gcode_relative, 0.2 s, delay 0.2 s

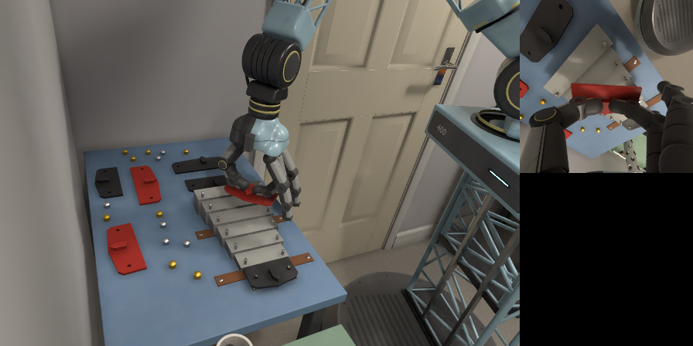R 626 27 92, 4 7 -100, -87 49 -1, 8, tips 0 -18 157, 30 95 176, 0 13 159, -30 95 176. Camera 743 665 555, -17 -83 -54, -99 13 11

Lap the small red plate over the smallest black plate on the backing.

G91 G1 X-7.2 Y35.6 Z-7.3 A0.0 B0.0 C13.7 S0.0
